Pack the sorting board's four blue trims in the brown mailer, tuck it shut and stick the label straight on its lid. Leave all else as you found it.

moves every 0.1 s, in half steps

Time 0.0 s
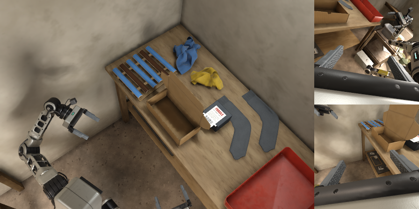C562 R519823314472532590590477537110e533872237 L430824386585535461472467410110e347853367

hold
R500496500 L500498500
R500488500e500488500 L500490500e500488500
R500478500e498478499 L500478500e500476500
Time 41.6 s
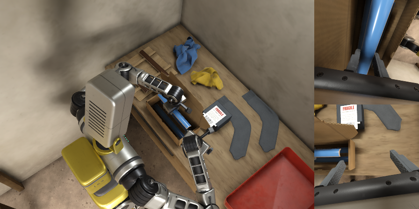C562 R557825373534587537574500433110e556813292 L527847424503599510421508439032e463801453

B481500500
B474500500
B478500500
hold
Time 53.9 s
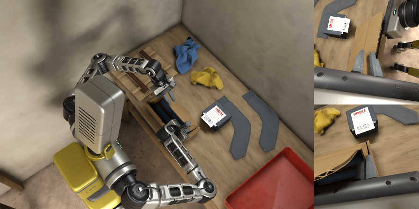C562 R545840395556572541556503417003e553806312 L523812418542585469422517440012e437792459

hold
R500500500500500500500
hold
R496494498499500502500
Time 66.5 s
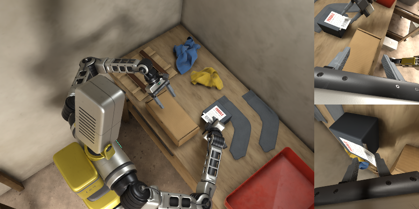C562 R576850412505564577441564451039e550815301 L519820422553571453434500425079e421800459

hold
hold
R500500500500500500461 L500500500500500500460
L500500500500500500460
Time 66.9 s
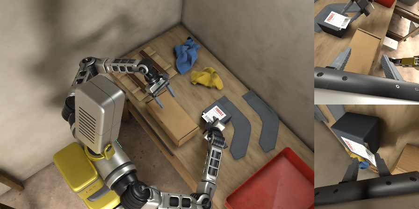C562 R577849412506564577441564451025e550814301 L519820422553571453434500425059e421800459

L500500500500500500460
L500500500500500500460
L500500500500500500466
hold
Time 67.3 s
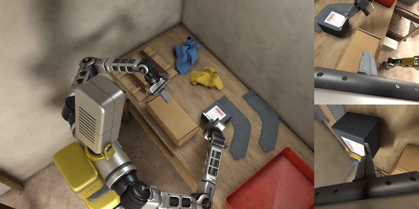C562 R577849412506563577441564451000e550814301 L519820422553571453434500425000e421800459

R498496499 L499500502
R501478503 L500504509504500502500
R506454506 L500510516504502505500
R510434508 L503512520504502505500
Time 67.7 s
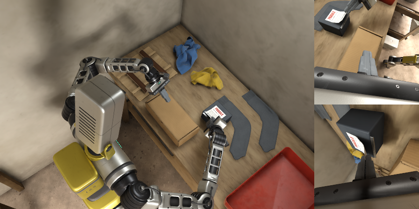C562 R577843413506564577441564451000e551813302 L519821424552573454434500425000e422800459

R507426508 L503512520504500505500
R485430507 L503512520504500505500
R457442508499500502500 L502512522504500505500
R430468507498502504500 L500512521504502505500
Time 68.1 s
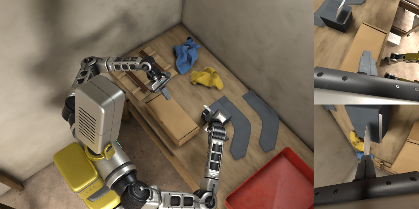C562 R572829414506564577440564451000e553808303 L520824429549576457434500425000e423800459

R409490507498502504500 L500510521506500506500
R400504507498502504500 L503510520506500506500
R400502507498500504500 L502512522504500505500
R399504506497500505500 L502514522504502505500
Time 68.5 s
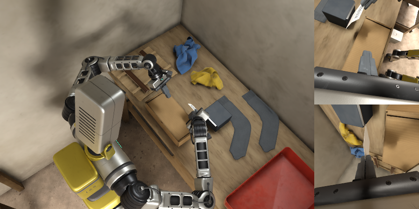C562 R554829415505565576438562451000e552811303 L520826433546579459433500425000e425799459

R399504506495502504500 L503512520504502505500
R400502504e489516528 L501510519504500505500
R409502505498500504500 L501510519504500505500
R442502502 L500506513
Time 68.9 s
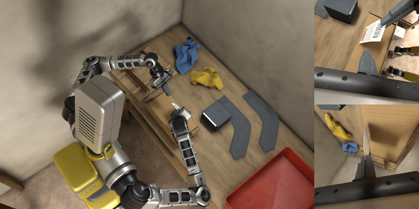C562 R531830416504567574436559450000e549815309 L520828437543582461433500426000e426799459

R478502502499500502500
L500500500
hold
R502502501 L504504497
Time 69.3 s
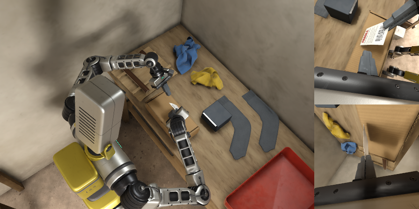C562 R530830416504567574436559450000e549815310 L520828437543582461433500426000e426799459

R507516499 L517522486
R508532498 L531542476
R492540489 L540550469
R475540479 L541550467
